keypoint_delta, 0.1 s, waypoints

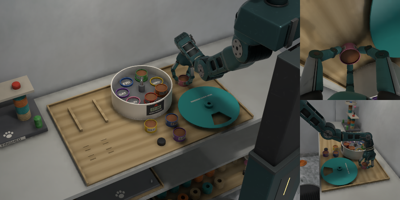R 170 1293 1600, -7 99 -12, -52 -14 -84, 50, tips 0 -34 152, 29 16 152, -29 17 152. Base. Camera 1333, 0 67 74, 100 0 0

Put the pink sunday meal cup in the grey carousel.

R500500500492498487508502513t500511497i487492496m514492495 B500500500
